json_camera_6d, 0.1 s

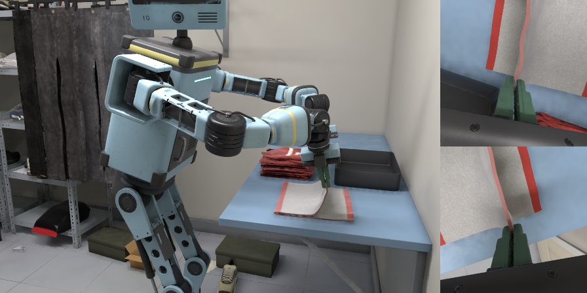R 328 114 1259, 26 91 33, 93 -14 -35, 3. L 395 47 1517, 16 99 1, -94 15 29, 4. Base. Camera 1361, 0 -97 -25
{"right": {"position": [0.328, 0.114, 1.259], "rotation": [0.275, -0.393, 0.877, 0.926, -0.137, -0.352], "gripper": 0.003}, "left": {"position": [0.395, 0.047, 1.517], "rotation": [-0.285, 0.056, -0.957, -0.945, 0.151, 0.291], "gripper": 0.004}, "base": [0.000, 0.000, 0.000]}

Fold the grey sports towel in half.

{"right": {"position": [0.343, 0.131, 1.260], "rotation": [0.272, -0.377, 0.885, 0.936, -0.110, -0.335], "gripper": 0.000}, "left": {"position": [0.409, 0.064, 1.517], "rotation": [-0.289, 0.073, -0.955, -0.948, 0.118, 0.296], "gripper": 0.000}, "base": [0.000, 0.000, 0.000]}
